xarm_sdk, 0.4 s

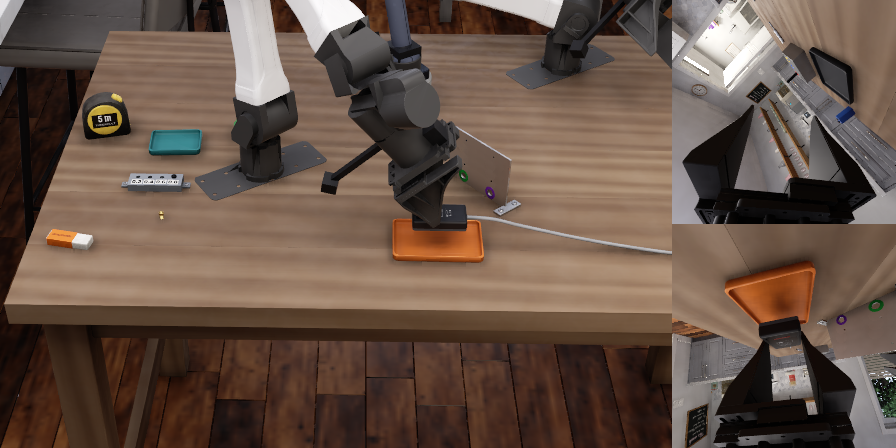R 343 -189 58, 35 55 -76, -83 56 2, 42. L 270 305 116, 97 -13 -20, -2 81 -59, 75. Camera 1317 -950 977, -67 42 -61, 53 85 0
right.set_servo_cartesian([343.0, -188.6, 58.1, 178.7, 40.9, -124.7])
right.set_gripper_position(475)
left.set_servo_cartesian([270.0, 305.3, 116.0, -108.9, 51.3, -112.5])
left.set_gripper_position(850)

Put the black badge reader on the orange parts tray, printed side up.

right.set_servo_cartesian([338.8, -189.4, 34.5, 177.4, 39.9, -125.5])
right.set_gripper_position(362)
